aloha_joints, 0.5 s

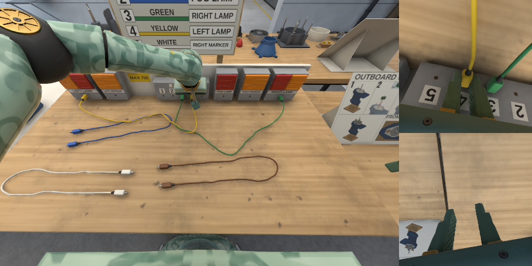R joints 96 112 -74 131 130 -106 41, 323 -468 125, 14 3 -99, -20 98 0, 30. L joints 116 6 -122 74 98 -63 94, 671 31 43, 49 0 -87, 0 100 0, 13. Torso joints 223. Base. Head 0 53. Camera 192 0 427, 60 0 -80, 0 -100 0
[2.030, 0.097, -2.132, 1.296, 1.709, -1.104, 1.634, 0.12, 1.678, 1.955, -1.286, 2.281, 2.276, -1.845, 0.719, 0.27, 0.223, 0.000, 0.000, 0.000, -0.001, 0.931]

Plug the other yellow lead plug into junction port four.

[2.030, 0.098, -2.132, 1.298, 1.709, -1.104, 1.634, 0.26, 1.678, 1.955, -1.286, 2.281, 2.276, -1.845, 0.720, 0.27, 0.223, 0.000, 0.000, 0.000, -0.002, 0.931]
